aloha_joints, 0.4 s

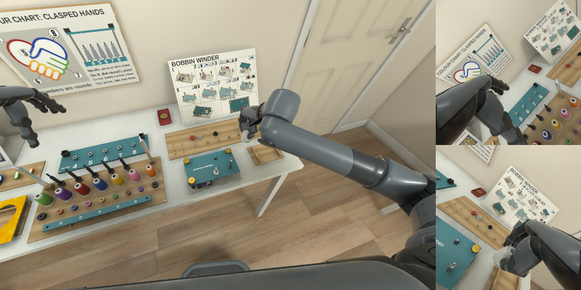R joints 28 57 -41 126 34 -73 50, 543 -148 174, 1 0 -100, 97 22 1, 24, tips 16 27 123, 25 67 125, 6 69 124, -14 43 56. L joints 3 58 22 130 59 -96 24, 480 400 324, 0 1 -100, -100 -1 0, 96, tips 17 13 122, 29 -106 123, 6 -107 125, -18 -107 121. Torso joints 703. Base. Head -5 52. Camera 125 -7 645, 61 -5 -79, -9 -100 0
[0.046, 1.005, 0.390, 2.277, 1.024, -1.669, 0.416, 1.00, 0.017, 0.013, 0.122, 0.029, -0.106, 0.123, 0.006, -0.107, 0.125, -0.018, -0.107, 0.121, 0.495, 0.994, -0.723, 2.205, 0.585, -1.278, 0.881, 0.25, 0.016, 0.027, 0.123, 0.025, 0.067, 0.125, 0.006, 0.069, 0.124, -0.014, 0.043, 0.056, 0.703, 0.000, 0.000, 0.000, -0.086, 0.906]

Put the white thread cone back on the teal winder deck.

[0.047, 1.005, 0.389, 2.278, 1.024, -1.669, 0.416, 1.00, 0.017, 0.013, 0.122, 0.029, -0.106, 0.123, 0.006, -0.107, 0.125, -0.018, -0.107, 0.121, 0.501, 0.928, -0.806, 2.382, 0.478, -1.460, 1.025, 0.10, 0.018, 0.045, 0.118, 0.024, 0.058, 0.122, 0.006, 0.060, 0.121, -0.013, 0.042, 0.057, 0.703, 0.000, 0.000, 0.000, -0.088, 0.905]
